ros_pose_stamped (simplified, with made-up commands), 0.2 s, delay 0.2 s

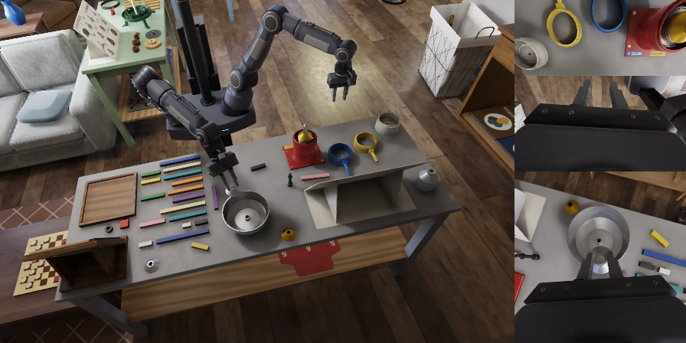R 645 51 175, 49 20 -85, 38 -93 0, 25. L 334 586 233, 0 0 -100, -8 -100 0, 36. Base. Camera 1373 91 1151, -62 5 -78, 19 98 -8
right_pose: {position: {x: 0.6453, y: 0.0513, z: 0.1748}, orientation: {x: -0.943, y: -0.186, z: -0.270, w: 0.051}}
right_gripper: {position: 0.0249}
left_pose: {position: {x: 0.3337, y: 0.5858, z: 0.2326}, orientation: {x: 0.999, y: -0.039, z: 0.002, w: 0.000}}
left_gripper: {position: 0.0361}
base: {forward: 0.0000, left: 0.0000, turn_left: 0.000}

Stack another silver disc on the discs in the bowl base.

right_pose: {position: {x: 0.5951, y: 0.1340, z: 0.2022}, orientation: {x: -0.928, y: -0.249, z: -0.267, w: 0.074}}
right_gripper: {position: 0.0000}
left_pose: {position: {x: 0.3339, y: 0.5854, z: 0.2327}, orientation: {x: 0.999, y: -0.039, z: 0.002, w: 0.000}}
base: {forward: 0.0000, left: 0.0001, turn_left: 0.000}
